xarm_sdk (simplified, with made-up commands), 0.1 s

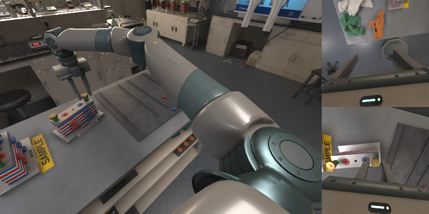R 779 -163 142, 0 0 -100, 6 -100 0, 39. L 385 379 380, -1 -1 -100, 0 -100 1, 128. Base. Head -43 42. Camera 117 -56 571, 53 -51 -68, -69 -73 0
right.set_servo_cartesian([778.5, -163.0, 142.1, 179.7, 0.0, 3.3])
right.set_gripper_position(259)
left.set_servo_cartesian([385.1, 378.7, 379.9, 179.6, 0.4, 0.1])
left.set_gripper_position(850)
base.move(0.0, 0.0, 0.0)
head.move(-43.3, 42.4)

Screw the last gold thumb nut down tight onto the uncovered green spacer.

right.set_servo_cartesian([778.5, -162.8, 141.6, 179.7, 0.0, 8.5])
left.set_servo_cartesian([385.0, 378.6, 380.1, 179.6, 0.4, 0.0])
head.move(-43.2, 42.3)
